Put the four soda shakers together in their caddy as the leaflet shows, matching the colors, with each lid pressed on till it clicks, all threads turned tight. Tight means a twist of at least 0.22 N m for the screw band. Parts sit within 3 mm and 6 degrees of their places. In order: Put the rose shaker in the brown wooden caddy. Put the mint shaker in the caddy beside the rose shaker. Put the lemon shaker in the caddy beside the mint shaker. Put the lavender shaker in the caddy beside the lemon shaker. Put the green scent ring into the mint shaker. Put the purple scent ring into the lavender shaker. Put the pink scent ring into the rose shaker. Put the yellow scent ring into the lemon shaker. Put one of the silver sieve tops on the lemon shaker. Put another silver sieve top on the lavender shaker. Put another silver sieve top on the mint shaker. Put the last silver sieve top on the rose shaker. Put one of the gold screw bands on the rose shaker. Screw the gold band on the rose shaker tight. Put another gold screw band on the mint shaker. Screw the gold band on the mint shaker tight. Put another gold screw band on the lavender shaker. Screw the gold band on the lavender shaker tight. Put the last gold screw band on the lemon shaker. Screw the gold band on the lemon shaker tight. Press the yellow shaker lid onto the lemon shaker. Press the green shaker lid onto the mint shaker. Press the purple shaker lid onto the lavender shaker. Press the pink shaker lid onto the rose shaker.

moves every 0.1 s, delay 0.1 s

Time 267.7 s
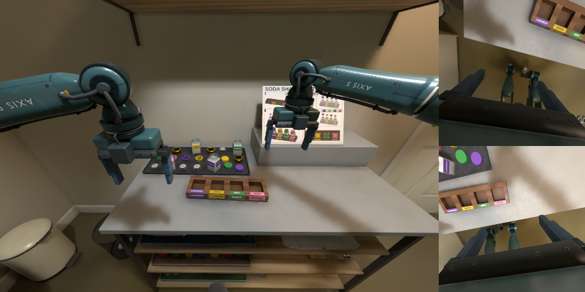C531 R555563349500600500600500501110e602518292 L456564314500600500600500500110e389521283 E499532

hold
B500500498
B500500492
B500501484
B500502476
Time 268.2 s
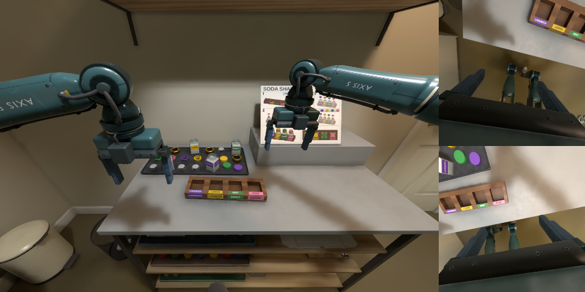C531 R555562349500600500600500501110e602518292 L457564314500600500600500500110e389521283 E499532

B501502468
B501502461
B501502454
B500502448
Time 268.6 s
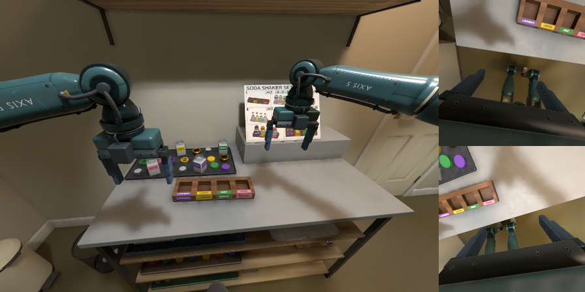C531 R555563349500600500600500501110e602518292 L457564314500600500600500500110e389521283 E499532

B500503442
B501503436
B501503432
B501504429
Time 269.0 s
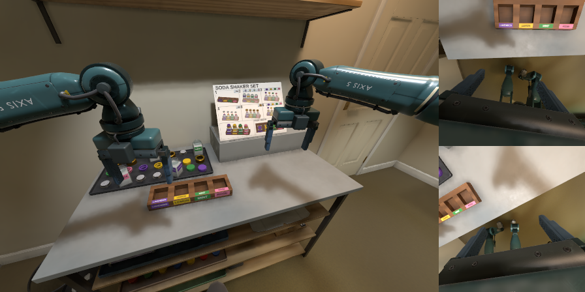C531 R555563349500600500600500501110e603518292 L457564314500600500600500500110e389521283 E499532

B501504425
B501504421
B501504420
B502504419
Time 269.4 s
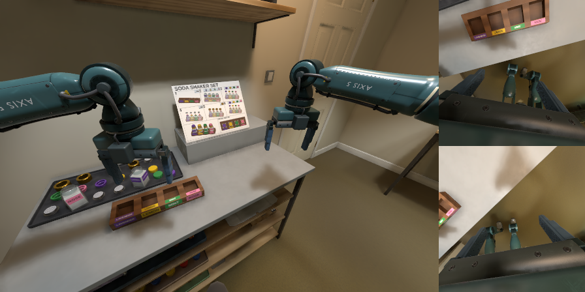C531 R555563349500600500600500501110e602518292 L456564314500600500600500500110e389521283 E499532

B502504419
B501504420
B501504421
B501504423
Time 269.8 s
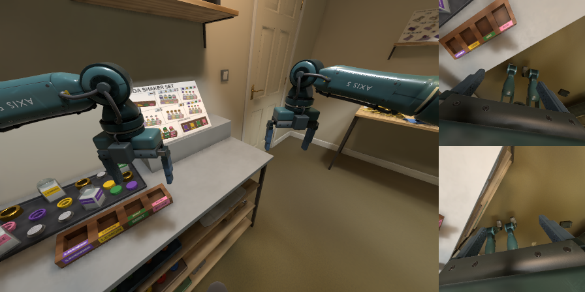C531 R555563349500600500600500501110e602518292 L456564314500600500600500500110e389521283 E499532

B501504426
B501503430
B501503434
B501503439
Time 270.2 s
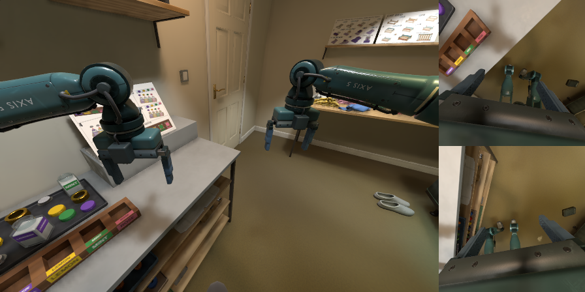C531 R555563349500600500600500501110e602518292 L456564314500600500600500500110e389521283 E499532

B501503445
B500503452
B500502458
B501501465
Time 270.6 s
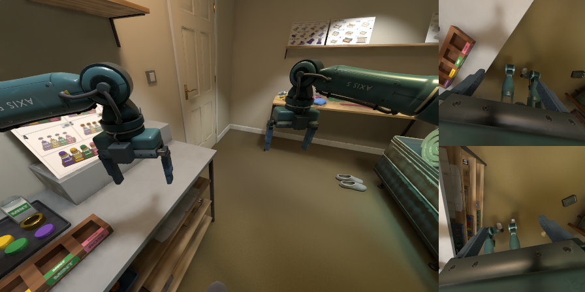C531 R555562349500600500600500501110e603518292 L456564314500600500600500500110e389521283 E499532

B501501472
B500501480
B500501488
hold
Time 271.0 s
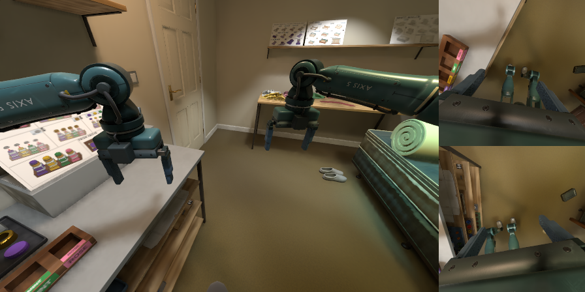C531 R555562349500600500600500501110e602518292 L456564314500600500600500500110e389521283 E499532

hold
hold
hold
hold
hold
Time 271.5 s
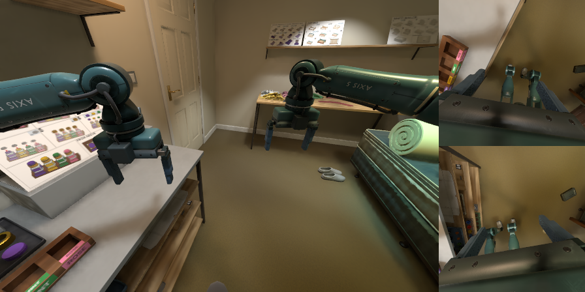C531 R555563349500600500600500501110e602518292 L456564314500600500600500500110e389521283 E499532

E509501
E533505
E566510
E599516
E622519
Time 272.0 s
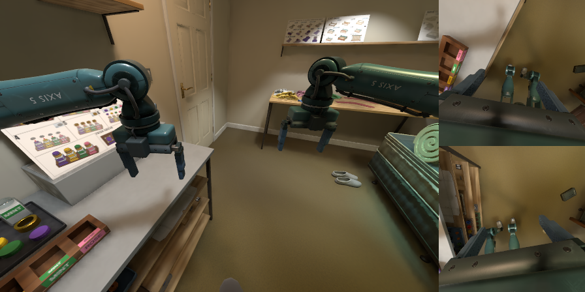C533 R575562338500600500599500483110e612518274 L472564321500600500599500483110e401521302 E509533

E633521
E629520
E610517
E579512
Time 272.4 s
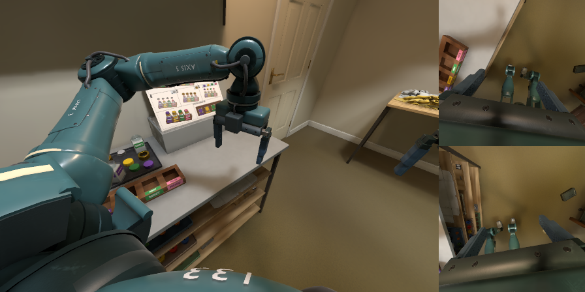C538 R623560282500600500574500433110e619516208 L526562323500600500574500433110e456519345 E542538

hold
hold
hold
hold
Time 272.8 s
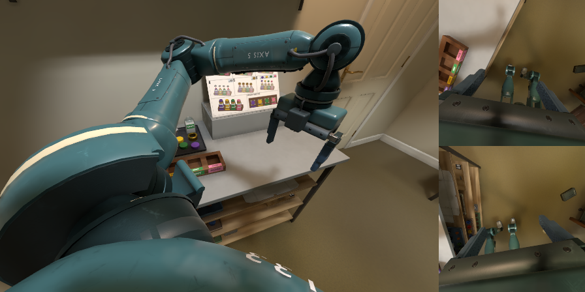C540 R632559256500600500559500419110e613515184 L545561316500600500559500419110e481518352 E553540

hold
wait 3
L500500503500499500500
L500500509499497499500
L500500517497495498500
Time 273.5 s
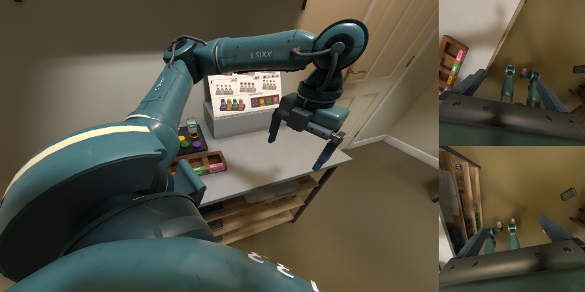C540 R632559256500600500559500419110e612515184 L546561317501600500560499420110e480519352 E554540

L499501524496493497500
L497502532496491497500
L493503540496488497500
L488504547496486496500
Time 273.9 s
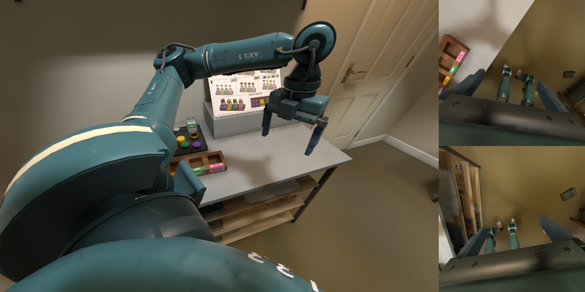C540 R632559256500600500559500419110e612515184 L544562331505600494571492430110e471523354 E554540

L481507554496484496500
L473510560496483496500
L463513564496481496500
L452517565496479497500
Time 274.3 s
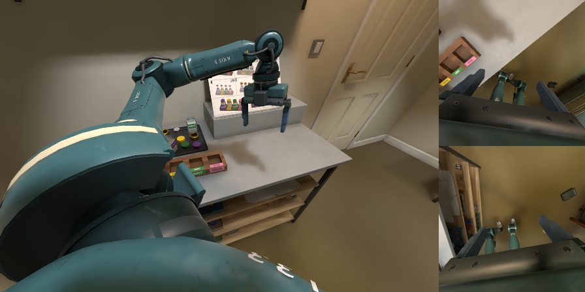C540 R632559256500600500559500419110e612515184 L532566357514598489586483452110e453531353 E554540

L440520564497478498500
L428522562498477499500
L416524556499477500500
L406526547500477501500
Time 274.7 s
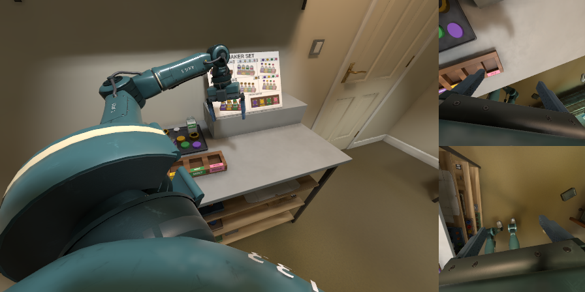C540 R632559256500600500559500419110e612515184 L501576384519598491597480485110e432538345 E554540

L397526538500477503500
L391524526500477504500
L388522513500478505500
L390518501501479506500e467504462
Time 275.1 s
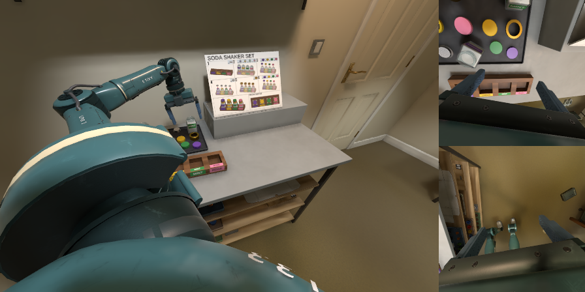C540 R632559256500600500559500419110e612515184 L453586396516599497597485519110e414541330 E554540

L395515490500481506500e472505463
L402512482500482506500e476500465
L411508476500484506500e480497466
L423505473499487506500e485498471
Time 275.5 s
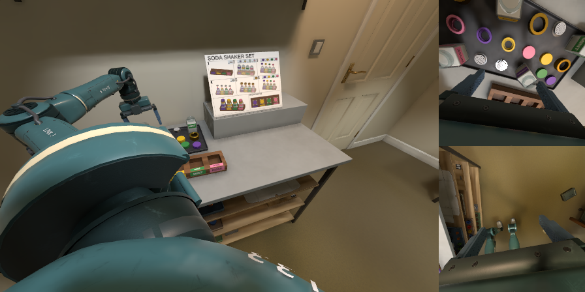C540 R632559256500600500559500419110e612515184 L409591389508600501589492545110e403541314 E554540

L435503473499489506500e488497475
L449501475499490505500e490496479
L462500479499492504500e493497484
L475500485e497500489
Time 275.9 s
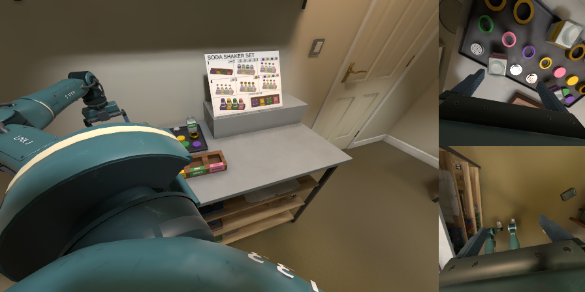C540 R632559256500600501559500419110e612515184 L385591378501600500581499558110e399540305 E554540

L487500493500498501500e498500495
hold
L500500500
hold
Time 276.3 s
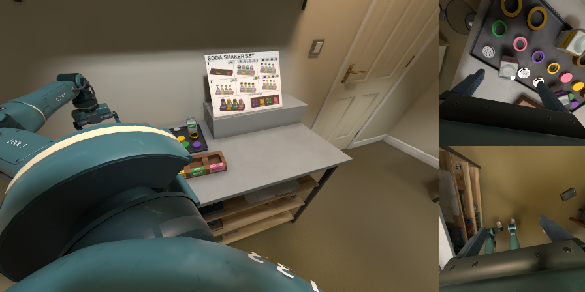C540 R632559256500600500559500419110e612515184 L382591377500600500580500560110e398540304 E554540

hold
L500512496500498500460
L500524493500496500500
L499528493500496500500
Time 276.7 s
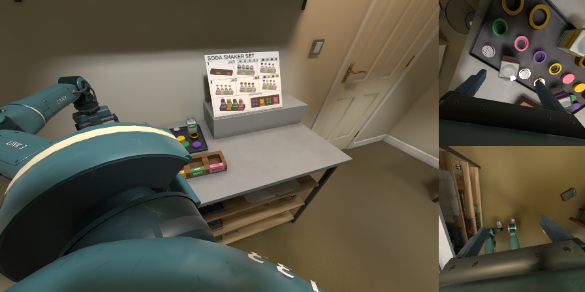C540 R632559256500600500559500419110e612515184 L382597375500600500578500562095e398542302 E554540

L500528495499497500500
L500529497499498500500e501513499
L500528500
L500522500
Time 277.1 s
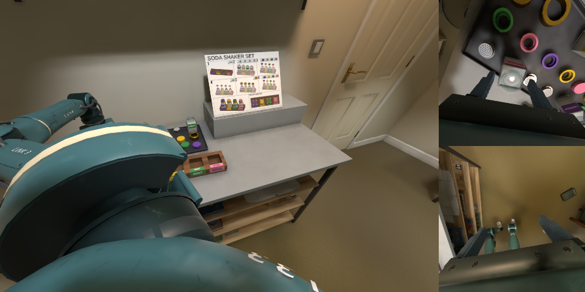C540 R632559256500600500559500419110e612515184 L381610374500600499576500565070e398547301 E554540

L500515500
L500507500
hold
L500500500
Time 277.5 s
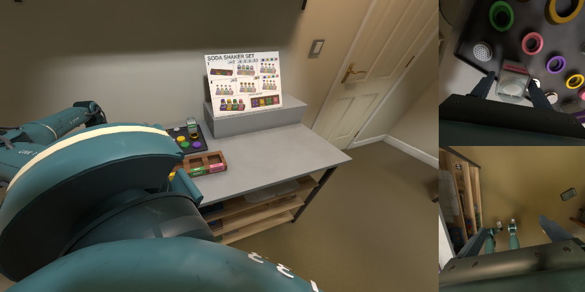C540 R632559256500600500559500419110e612515184 L382614374500600499576500565070e398548302 E554540

L500500500
L500500500501500500472
hold
hold
hold
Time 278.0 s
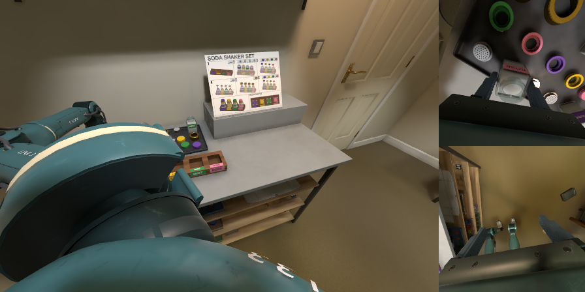C540 R632559256500600500559500419110e612515184 L382614374500600500576500565056e398548301 E554540

hold
hold
L500498500499500500490
L501489500499500500490
L505478500500500500490
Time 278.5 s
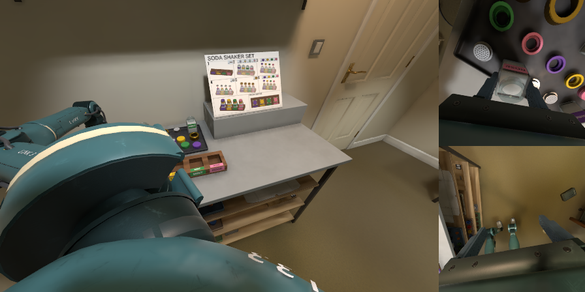C540 R632559256500600500559500419110e613515184 L382612374500600499576500565056e398547301 E554540

L520470500500501500500e498492493
L537466500500502500500
L550468501500504500500
L557473500500506500500
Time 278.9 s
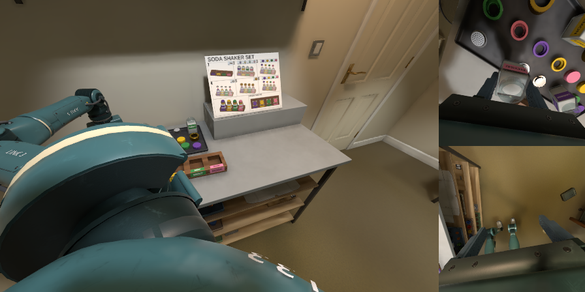C540 R632561256500600500559500419110e613516184 L396599374499600500578501562056e397544299 E554540

L561477500500507500500e501495505
L562480500500507499500e503498511
L563483501500507499500e506499519
L564486501500507500500e508497524
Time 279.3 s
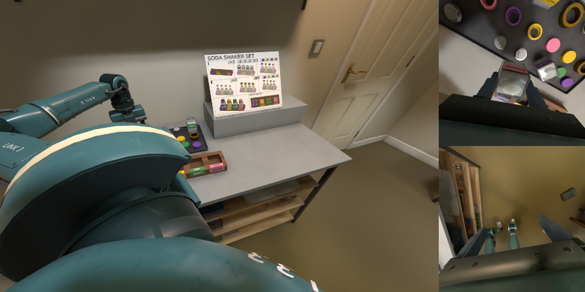C540 R632559256500600500559500419110e612515184 L423590374499600500585500553056e398541303 E554540

L564491501500507500500e511498528
L565497501499507499500e514499531
L564502501500507499500e517501533
L564507501500507500500
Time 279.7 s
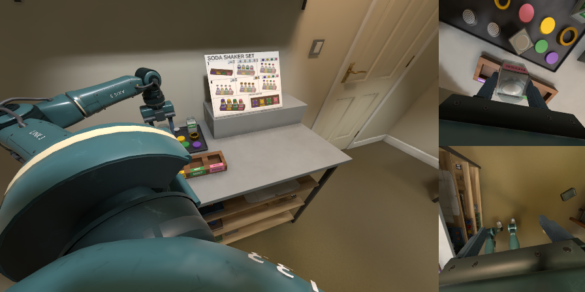C540 R632559256500600500559500419110e612515184 L452589374499600500590500544056e404540317 E554540

L563510501500507500500
L562512501500507500500
L561513501500507500500
L557512501501507500500
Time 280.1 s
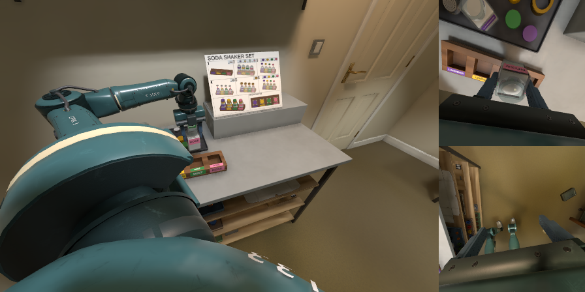C540 R632559256500600500559500419110e612515184 L480594374499600500594501534056e418539334 E554540

L545510501501506499500
L531507500500506499500
L515503500
hold
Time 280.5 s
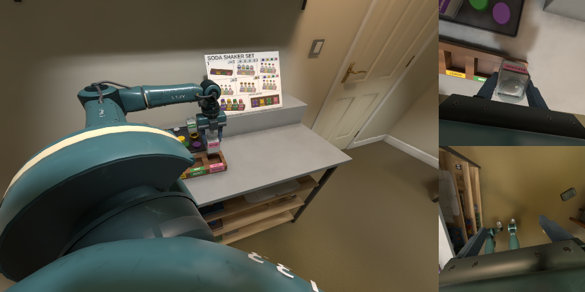C540 R632559256500600500559500419110e612515184 L495598374499600500597501526056e427540342 E554540

hold
hold
hold
L501503492
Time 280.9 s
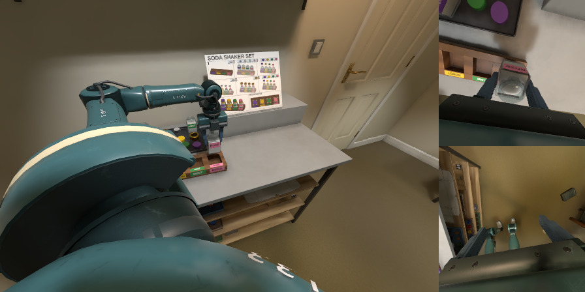C540 R632559256500600500559500419110e612515184 L494598374500600500597500526056e427540342 E554540

L503507484500500499500
L502510484
L501511489499500499500
L501512494499500499500
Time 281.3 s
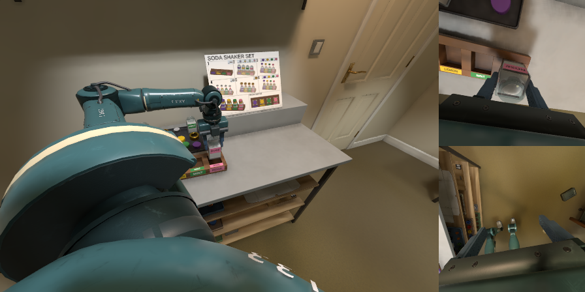C540 R632559256500600500559500419110e612515184 L495602368501600500597499526056e426540341 E554540

L500511498
L500511500
L500512500
L500511500
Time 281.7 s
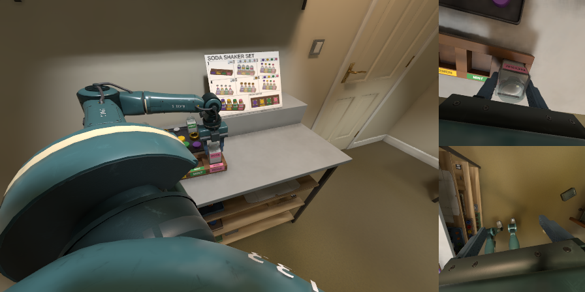C540 R632559256500600500559500419110e612515184 L495608368502600500597499526056e426540341 E554540

L500510501
L500507501
L500505500
hold
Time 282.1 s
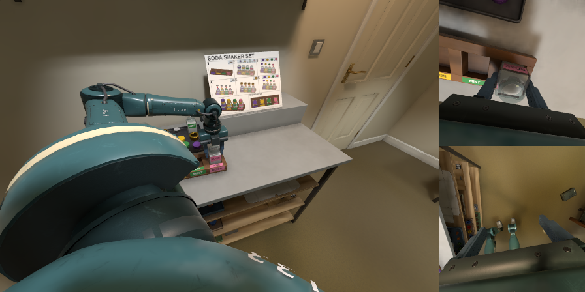C540 R632559256500600500559500419110e612515184 L495612368502600499597499526056e427540342 E554540

hold
hold
hold
L500499500500500500511
hold
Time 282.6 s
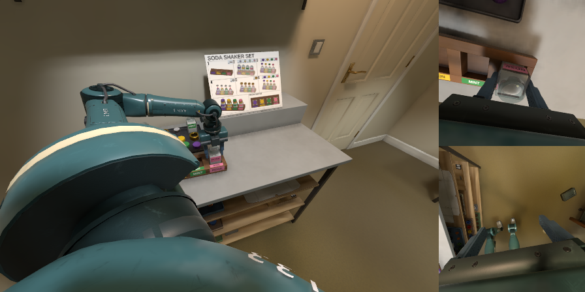C540 R632559256500600500559500419110e612515184 L496612368502600500597499526060e427540342 E554540

hold
hold
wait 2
L500490500
L499479500500500500503
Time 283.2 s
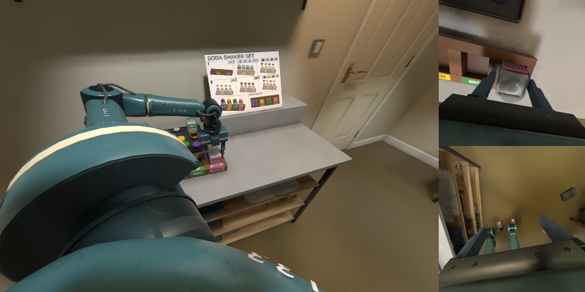C540 R632559256500600500559500419110e612515184 L496610368502600500597499526067e427540341 E554540

L497469502
L492465505
L481475513
L469489523500499500500e486501489
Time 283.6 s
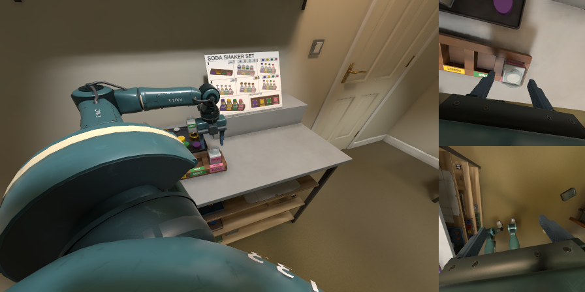C540 R632559256500600500559500419110e612515184 L491597371502600500596499526070e423539339 E554540

Re500501500 L463499530e488503489
L464503535
L467504540
L471505543501499501500
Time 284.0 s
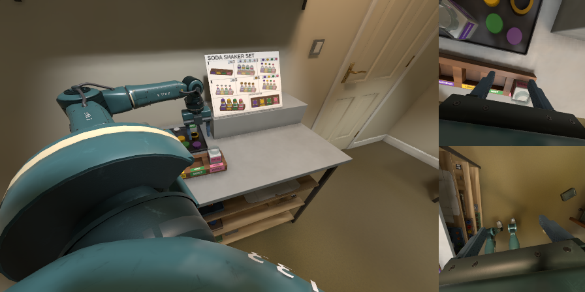C540 R632559256500600500559500419110e612515184 L476597386502600499596499527070e420539336 E554540

L478504547
L484504549
L490503550
L494503550501499501500
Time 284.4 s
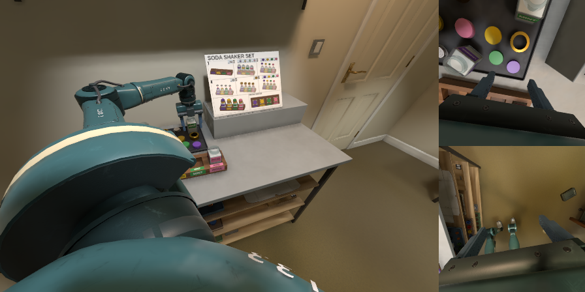C540 R632559256500600500559500419110e612515184 L468599407501600499596499528070e429540343 E554540

L497503541
L499502530
L500501516
hold
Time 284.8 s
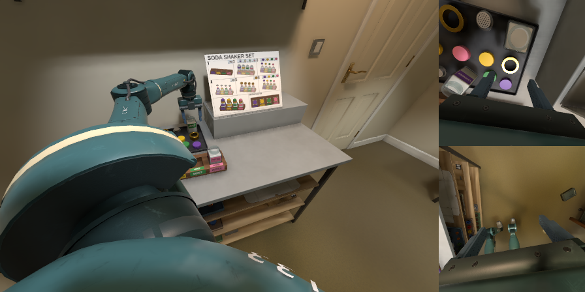C540 R632559256500600500559500419110e612515184 L467600421501600499596499529070e442541350 E554540

L501500501501500501500
hold
hold
L500501500
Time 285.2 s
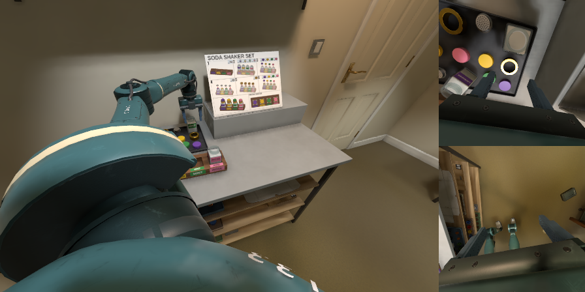C540 R632559256500600500559500419110e612515184 L467600421500600500596500529070e442541350 E554540

B502505500
L500500500 B504513500
B507521500
B509526500
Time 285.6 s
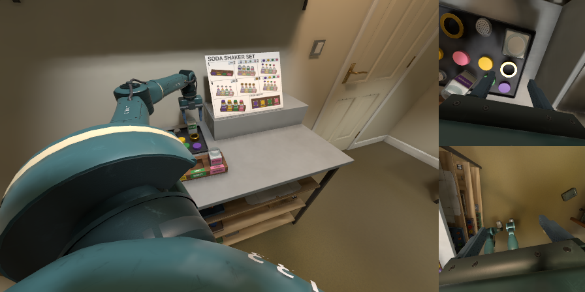C540 R632559256500600501559500419110e612515184 L467600421500600500596500529070e442541350 E554540

B509527500
B508526500
B507522500
B505515500
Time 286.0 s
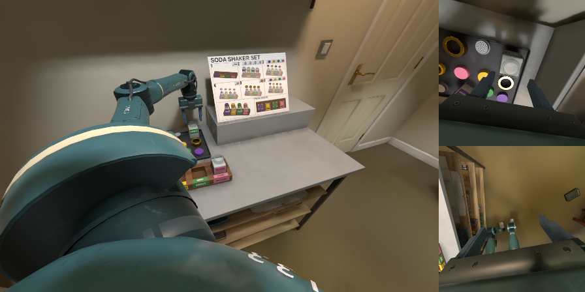C540 R632559256500600500559500419110e613515184 L467600421500600500596500529070e443541350 E554540

B503507500
hold
hold
hold
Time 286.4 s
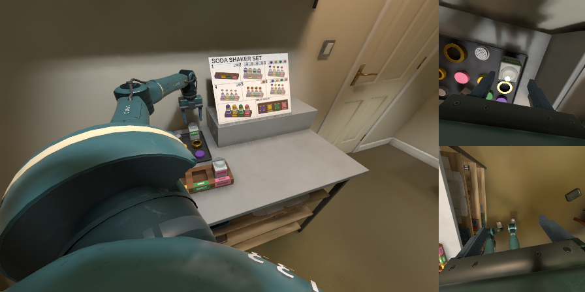C540 R632559256500600500559500419110e612515184 L467600421500600500596500529070e442541350 E554540

hold
hold
hold
L498510498
L496520496
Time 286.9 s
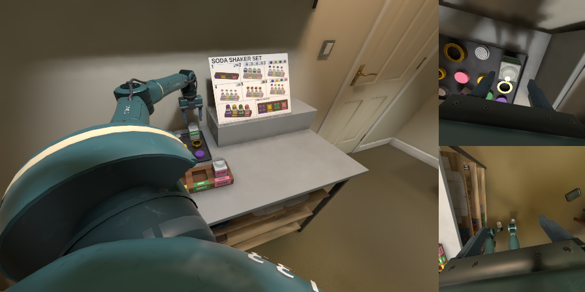C540 R632559256500600500559500419110e612515184 L466602421500600500596500529070e442542350 E554540

L497526497
L499526499
L500522500
L500515500
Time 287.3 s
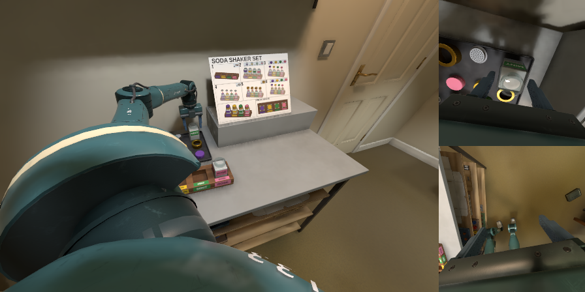C540 R632559256500600500559500419110e612515184 L466613420500600500596500528070e442544350 E554540

L500508500
hold
hold
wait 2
L500499500500500500472
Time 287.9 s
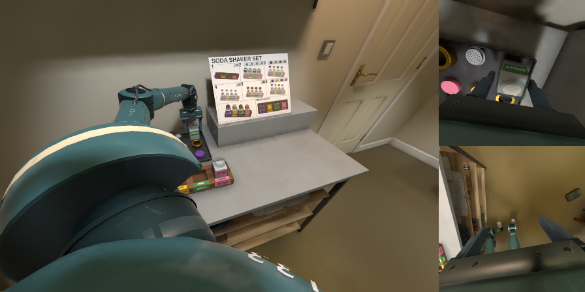C540 R632559256500600500559500419110e612515184 L466615420500600500596500528070e443544350 E554540

hold
L500500500
hold
hold
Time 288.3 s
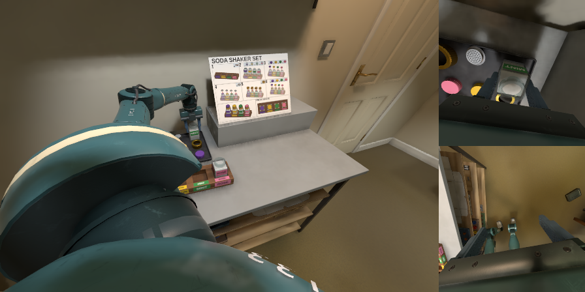C540 R632559256500600500559500419110e612515184 L466614420500600500596500528055e443544350 E554540

hold
L500499500500500500490
L500490500500500500490
L500480498500500500490
L502474488
L505472477
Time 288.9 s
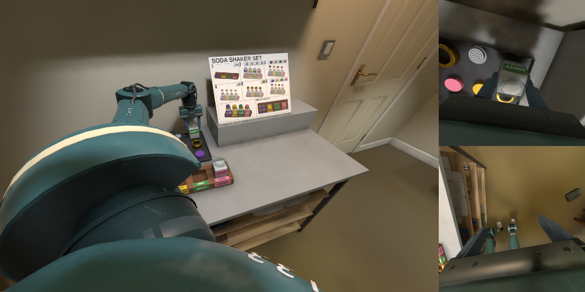C540 R632559256500600500559500419110e612515184 L466609419500600500596500528055e439542348 E554540

L507478464
L509487454
L510494449499501499500
L510497448
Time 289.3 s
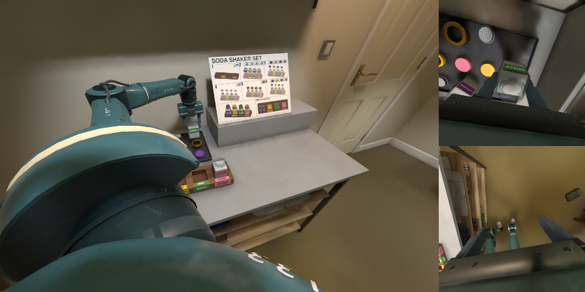C540 R632559256500600500559500419110e612515184 L469601402500600501596500528055e424539340 E554540

L510498448
L511497448499501500500e479498481
L511497448e483501483
L511497449499501500500
